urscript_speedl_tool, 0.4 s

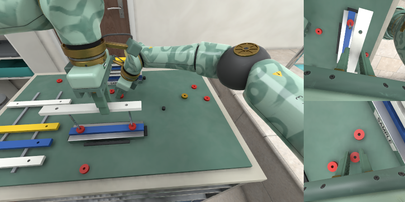R -142 394 417, -46 88 10, 18 -1 98, 23. L -115 242 216, 0 100 -6, 7 -6 -100, 24. Base. Head -4 46. Camera 423, 0 73 69, 100 0 0

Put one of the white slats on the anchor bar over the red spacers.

speedl(in_tool([0.000, 0.000, 0.000, 0.00, 0.00, 0.00]), a=5) # right
rq_move(214) # right
speedl(in_tool([-0.001, -0.030, 0.000, 0.00, 0.00, 0.00]), a=5) # left
rq_move(221) # left
set_base([0.000, 0.000, 0.000])
set_head([0.00, 0.00])
